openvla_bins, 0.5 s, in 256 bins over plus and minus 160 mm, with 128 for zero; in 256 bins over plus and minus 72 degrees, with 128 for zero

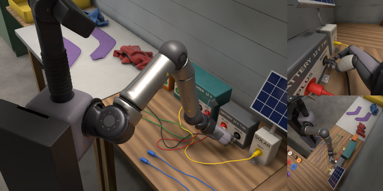R 348 167 1259, 61 25 76, 53 59 -62, 3, tips 13 29 105, 13 50 106, 6 38 52, -8 36 46. Base. Camera 974, 0 -78 -63

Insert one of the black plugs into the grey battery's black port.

133 124 132 135 130 137 0 126 127 129 128 127 127 128 128 128 128 128 128 128 128 128
